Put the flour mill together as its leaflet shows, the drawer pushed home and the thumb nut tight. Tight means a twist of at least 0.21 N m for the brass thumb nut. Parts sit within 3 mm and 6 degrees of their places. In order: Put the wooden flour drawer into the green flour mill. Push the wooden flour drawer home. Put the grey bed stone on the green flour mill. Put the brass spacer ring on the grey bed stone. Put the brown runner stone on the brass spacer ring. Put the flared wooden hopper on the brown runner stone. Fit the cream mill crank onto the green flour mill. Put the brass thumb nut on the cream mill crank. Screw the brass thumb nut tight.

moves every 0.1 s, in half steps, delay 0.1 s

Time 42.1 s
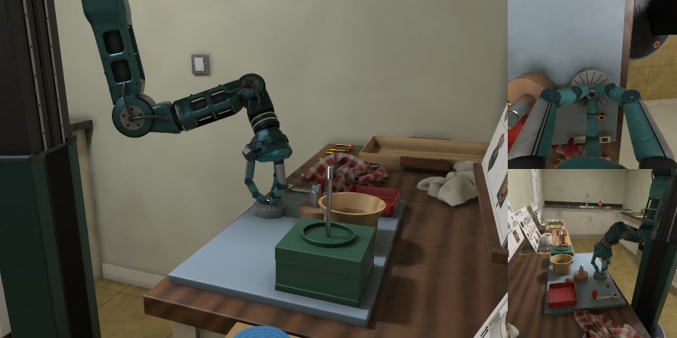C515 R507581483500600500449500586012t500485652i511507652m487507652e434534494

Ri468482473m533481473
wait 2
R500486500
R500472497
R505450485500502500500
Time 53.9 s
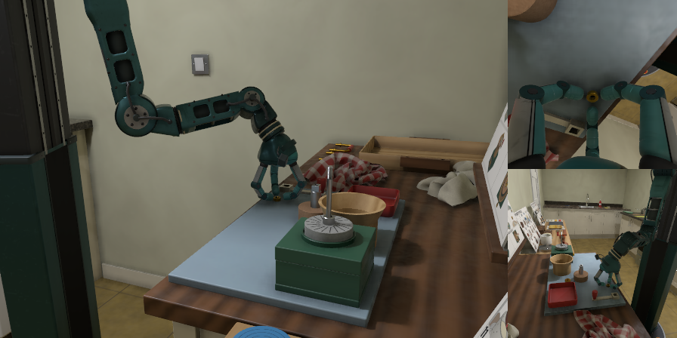C515 R513589504500600500410500543030t500477636i519511636m480512636e433534496

R500504500
hold
Rt500503500i498499500m502499500
Rt500505500i496498500m504498500
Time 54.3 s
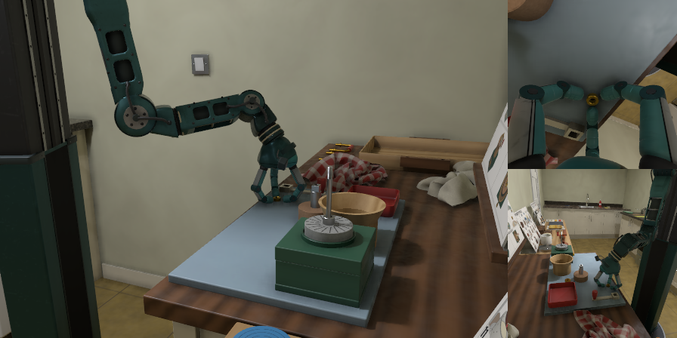C515 R513590504500600500410500543029t500477636i519511636m480512636e433534496

hold
Rt500504500i496498500m504498500
Rt500503500i496498500m504498500
Rt500503500i496498500
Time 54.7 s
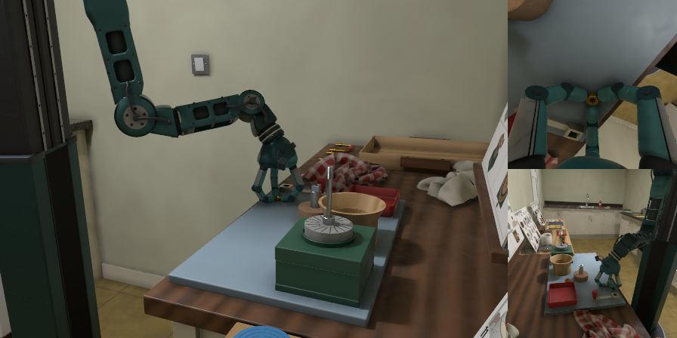C515 R513590504500600500410500543019t500482636i515509636m484509636e433534496

Rt500503500i496498500m504498500
Rt500499500i500500501m500500501
Rt500500499i498499498m502499498
Rt500502498i496498497m504498497
hold
Rt500503499
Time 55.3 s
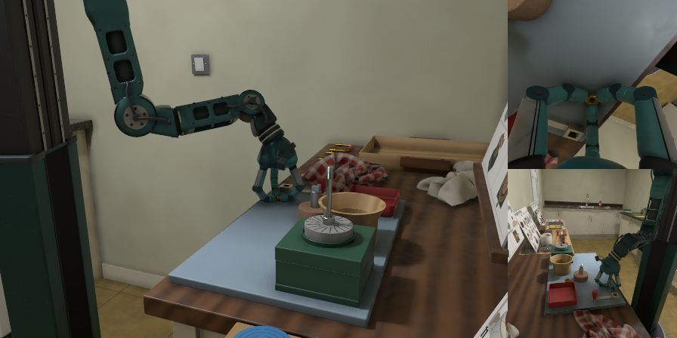C515 R513590504500600500410500543015t500484636i513507636m486508636e433534496

hold
hold
R500488500
R500472497
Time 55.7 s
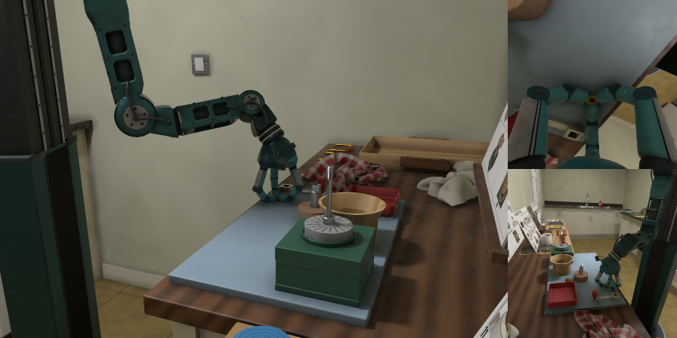C515 R513590504500600500410500543014t500485636i513507636m486508635e433534496

R504450483500504500500
R505436463500510500500
R510432435500518500500
R511434416500524500500
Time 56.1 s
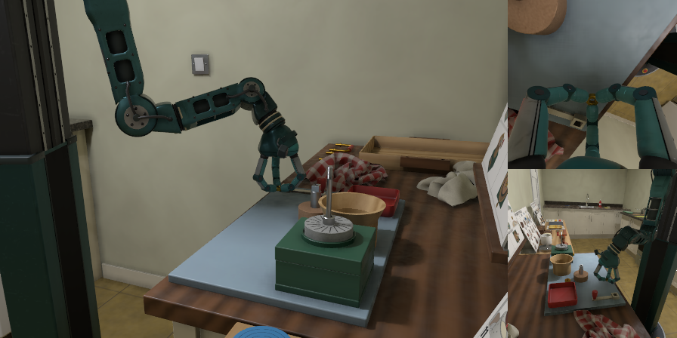C515 R513581500500600500411500546014t500485636i513507636m486508635e434534495

R514438405500528500500
R514442402499532501500
R515444399499534501500
R516446400499536501500
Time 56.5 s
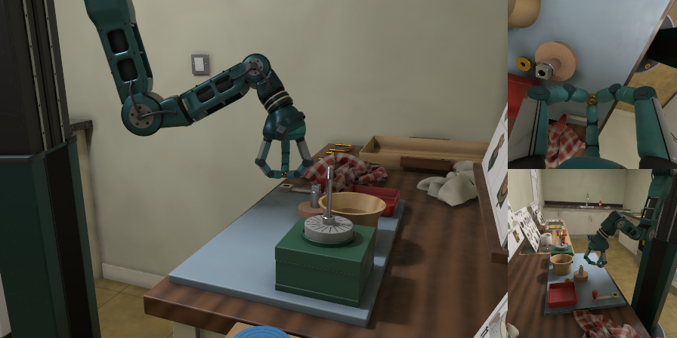C515 R516568481500600500422500563014t500485636i513507636m486508635e440533493

R515448399499538501500
R513450397499538501500
R515450396500540500500
R515452396500540500500
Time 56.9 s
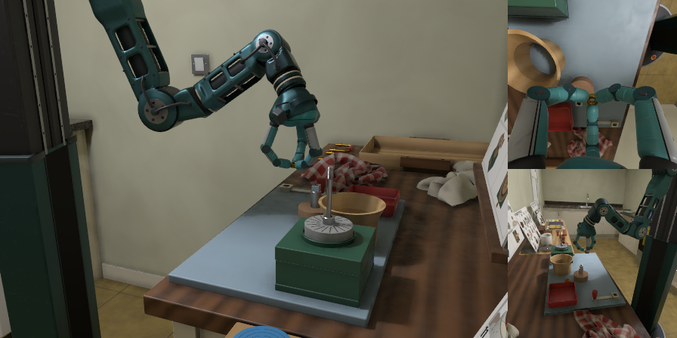C515 R519556460500600500442500582014t500485636i513507636m486508635e452529486

R515454396497538500500
R515456396497536500500
R516456395499534501500
R515458393499532501500
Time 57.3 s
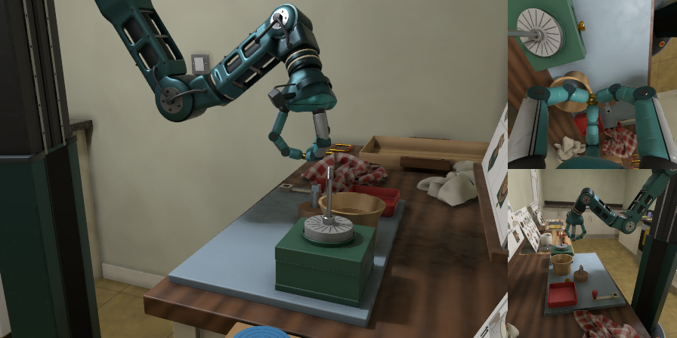C515 R523547437500600500468500595014t500485636i513507636m486508635e464522476

R515464393499528501500
R515474399499522499500
R510492424499516499500
R506506452499510499500
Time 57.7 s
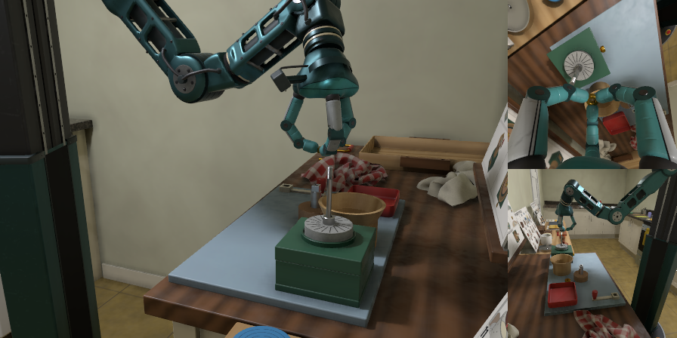C515 R526539415499600501488499599014t500485636i513507636m486508635e474511463

R504508478
hold
hold
hold
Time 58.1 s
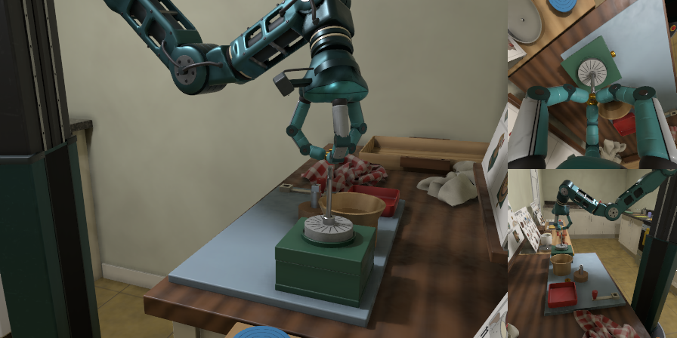C515 R527540408500600500492500600014t500485636i513507636m486508635e475508459

R499506501
R499514501
R500514500
R500512500
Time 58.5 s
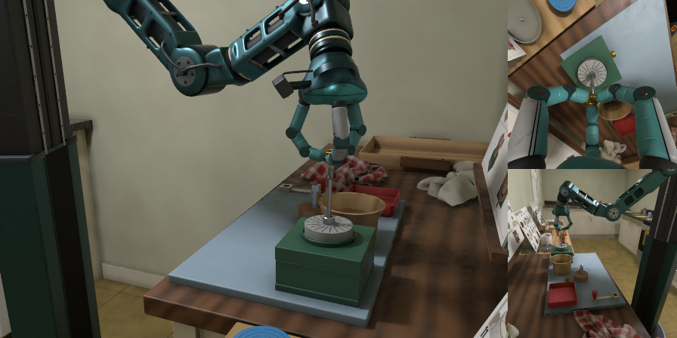C515 R527542408500600500492500600014t500485636i513507636m486508635e474509459

R500510500
R499508501
R500504500
hold
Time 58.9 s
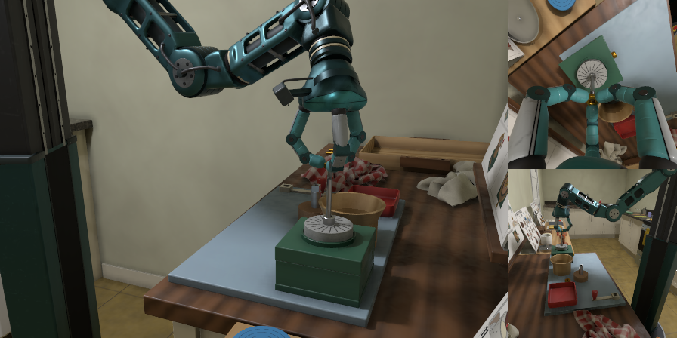C515 R527544408500600500492500600014t500485636i513507636m486508635e474509460

R500500500
hold
R500502500
R500516500
R499534501
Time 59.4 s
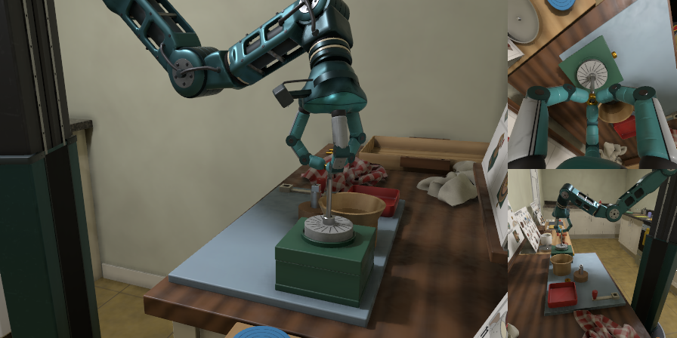C515 R527544408500600500492500600014t500485636i513507636m486508635e474509460

R499550501
R500558500
R500560500
R500556500i498498499m502498499
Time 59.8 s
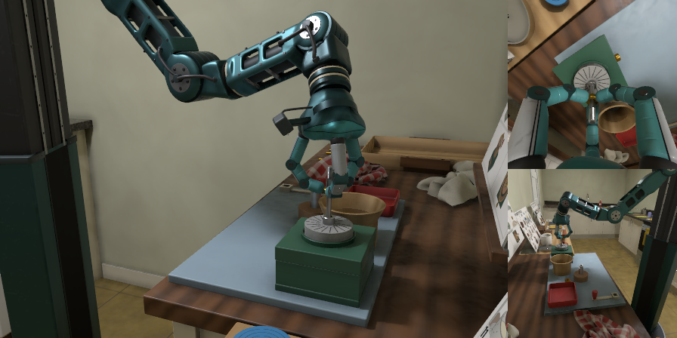C515 R527555408500600500492500600014t500485636i513507636m486508635e472512461

R500540500t500501500i499499500m501499500
R500524500t500499500i501500500m499500500
R499510501t500498500
R500504500i502501499m498501499
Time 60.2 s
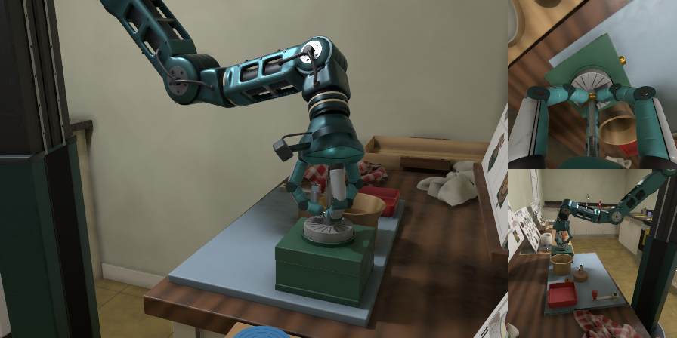C515 R527563408500600500492500600016t500484636i513508636m485508636e471513462

R500500500t500497500i502501500m498501500
Rt500496500i504502500m496502500
Ri504502500m497501500
R500494500i503502500m498501500
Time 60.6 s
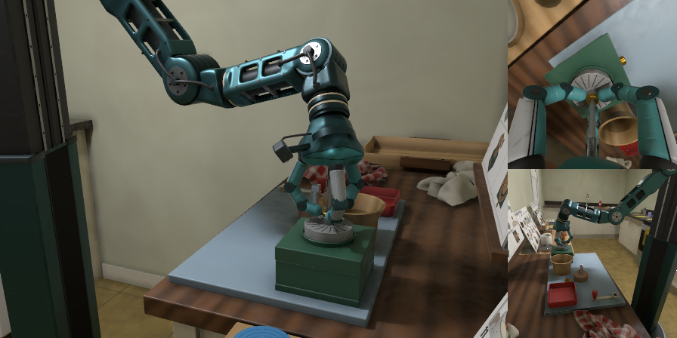C515 R527563408500600500492500600022t500480636i516509636m483510636e471513462

R500484500t500499500
R500472500i501501501m499500501
R500460500
R500458500
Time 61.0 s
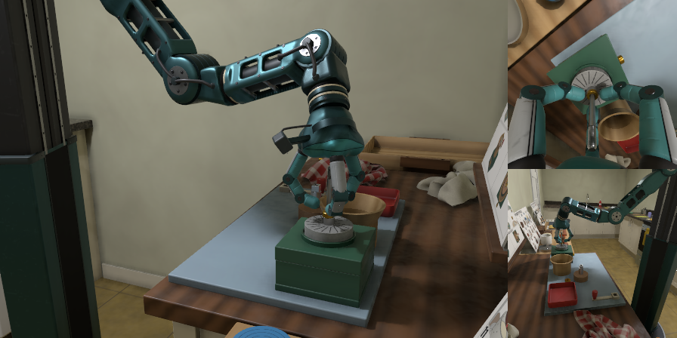C515 R527559408500600500492500600026t500479636i518511636m481511636e471513462

R500464500
R500478500
hold
hold
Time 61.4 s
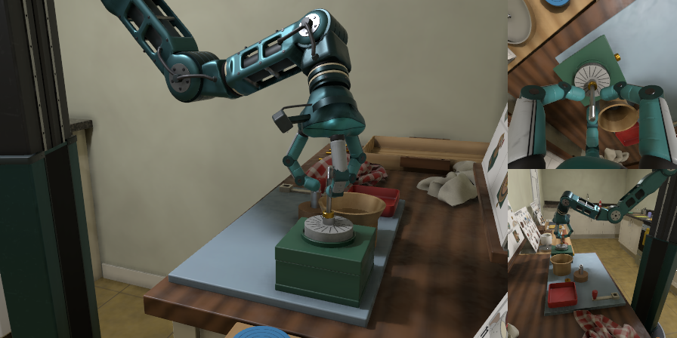C515 R527553408500600500492500600026t500479636i519511637m481511637e472512461

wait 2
Rt500496505i504502504m496502504
Rt500480513i517510513m483510513
Rt500460518i537521518m463521518
Rt500449512i545526512m455526512
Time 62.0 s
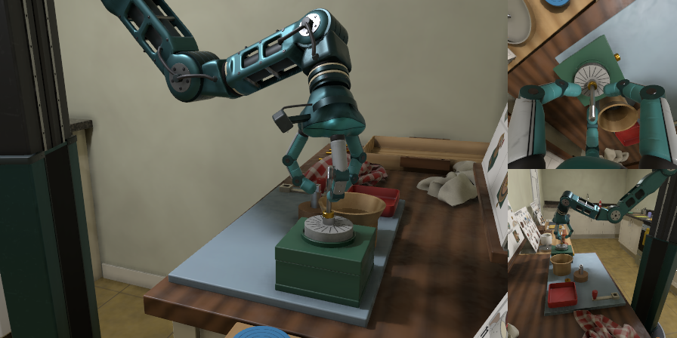C515 R527553408500600500492500600049t500467646i528516646m471516646e472511461

Rt500462503i538522502m462522502
Rt500476497m479512497
Rt500489498
hold
